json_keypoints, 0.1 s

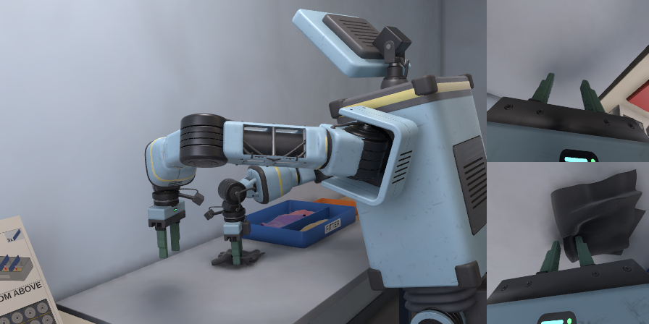R 503 85 28, 0 -6 -100, 44 -90 5, 30. L 499 369 134, 0 0 -100, -28 96 0, 51. Base. Camera -451 1272 534, 60 -78 -14, -79 -60 -5
{"right": {"points": [503.0, 92.0, 147.6, 492.1, 107.6, 26.5, 514.2, 62.4, 29.1]}, "left": {"points": [498.2, 368.8, 253.7, 488.6, 403.2, 133.8, 508.7, 334.9, 133.7]}, "base": [0.0, 0.0, 0.000]}

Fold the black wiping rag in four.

{"right": {"points": [500.3, 93.8, 158.5, 488.8, 112.2, 37.8, 512.8, 67.9, 39.3]}, "base": [0.1, -0.1, 0.000]}
